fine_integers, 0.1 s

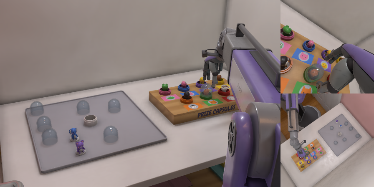R 383 -684 112, 0 0 -100, 63 -78 0, 60, tips 15 9 122, 24 84 123, 6 84 123, -8 30 74, -18 31 65. Base. Camera 60 447 605, 44 -78 -43, -87 -49 0
38272,-68401,11152,-29631,-10403,43,6010,1480,929,12230,2360,8450,12305,629,8428,12302,-837,3015,7369,-1767,3121,6505,0,0,0

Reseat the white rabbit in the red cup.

37095,-69988,12053,-28720,-12725,33,5854,1470,1072,12225,2344,8502,12264,583,8429,12262,-834,3102,7641,-1745,3159,6629,7,-5,5
